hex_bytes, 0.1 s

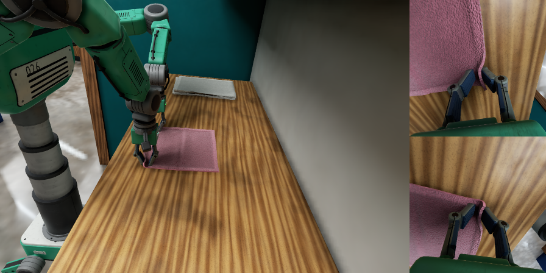R -141 495 591, 0 100 0, -100 0 -2, 13. L -145 494 803, 1 100 0, -100 1 -3, 13. Base. Camera 506, 5 54 84, 100 -10 0

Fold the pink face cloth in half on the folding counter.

7FF7E7807819802802F4F8037E28077F58177FDF24800800800
